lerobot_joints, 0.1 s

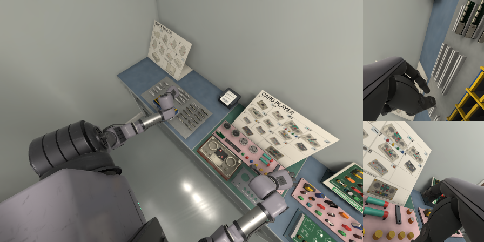R joints 12 -4 90 150 47 -156, 619 -190 138, 34 -19 -92, 88 -27 39, 96, tips 15 -12 123, 26 105 124, 5 106 125, -16 106 122, -40 102 103. L joints -7 27 90 -22 -53 15, 431 561 117, -7 64 -76, -99 -14 -2, 0, tips 23 -35 125, 22 -60 125, 5 -36 73, -11 -33 67, -26 -32 63. Torso joints 578. Base. Camera 193 51 869, 23 36 -90, 84 -55 0
{"right_j1.pos": 12.1, "right_j2.pos": -4.2, "right_j3.pos": 89.8, "right_j4.pos": 150.4, "right_j5.pos": 46.8, "right_j6.pos": -156.0, "right_grip.pos": 100, "right_thumb_x.pos": 15.0, "right_thumb_y.pos": -12.1, "right_thumb_z.pos": 123.1, "right_index_x.pos": 25.9, "right_index_y.pos": 105.4, "right_index_z.pos": 124.4, "right_middle_x.pos": 5.0, "right_middle_y.pos": 106.3, "right_middle_z.pos": 125.3, "right_ring_x.pos": -16.1, "right_ring_y.pos": 106.2, "right_ring_z.pos": 121.7, "right_little_x.pos": -39.7, "right_little_y.pos": 102.0, "right_little_z.pos": 103.2, "left_j1.pos": -7.4, "left_j2.pos": 26.9, "left_j3.pos": 90.2, "left_j4.pos": -21.9, "left_j5.pos": -52.7, "left_j6.pos": 14.9, "left_grip.pos": 0, "left_thumb_x.pos": 22.5, "left_thumb_y.pos": -35.5, "left_thumb_z.pos": 125.0, "left_index_x.pos": 21.6, "left_index_y.pos": -59.8, "left_index_z.pos": 125.0, "left_middle_x.pos": 5.0, "left_middle_y.pos": -35.5, "left_middle_z.pos": 72.5, "left_ring_x.pos": -10.6, "left_ring_y.pos": -32.6, "left_ring_z.pos": 67.0, "left_little_x.pos": -25.8, "left_little_y.pos": -31.9, "left_little_z.pos": 62.5, "t1.pos": 577.7, "forward.pos": 0.0, "left.pos": 0.0, "turn_left.pos": 0.0}

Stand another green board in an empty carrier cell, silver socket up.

{"right_j1.pos": 12.1, "right_j2.pos": -4.2, "right_j3.pos": 89.8, "right_j4.pos": 150.4, "right_j5.pos": 46.8, "right_j6.pos": -156.0, "right_grip.pos": 100, "right_thumb_x.pos": 15.0, "right_thumb_y.pos": -12.0, "right_thumb_z.pos": 123.1, "right_index_x.pos": 25.9, "right_index_y.pos": 105.4, "right_index_z.pos": 124.4, "right_middle_x.pos": 5.0, "right_middle_y.pos": 106.3, "right_middle_z.pos": 125.3, "right_ring_x.pos": -16.1, "right_ring_y.pos": 106.2, "right_ring_z.pos": 121.8, "right_little_x.pos": -39.7, "right_little_y.pos": 102.0, "right_little_z.pos": 103.2, "left_j1.pos": -2.5, "left_j2.pos": 29.7, "left_j3.pos": 91.5, "left_j4.pos": 2.8, "left_j5.pos": -54.7, "left_j6.pos": 12.4, "left_grip.pos": 0, "left_thumb_x.pos": 22.6, "left_thumb_y.pos": -35.7, "left_thumb_z.pos": 125.0, "left_index_x.pos": 21.7, "left_index_y.pos": -59.8, "left_index_z.pos": 125.0, "left_middle_x.pos": 5.0, "left_middle_y.pos": -34.9, "left_middle_z.pos": 72.8, "left_ring_x.pos": -10.9, "left_ring_y.pos": -32.4, "left_ring_z.pos": 66.8, "left_little_x.pos": -25.4, "left_little_y.pos": -31.6, "left_little_z.pos": 61.8, "t1.pos": 577.6, "forward.pos": 0.0, "left.pos": 0.0, "turn_left.pos": 0.0}
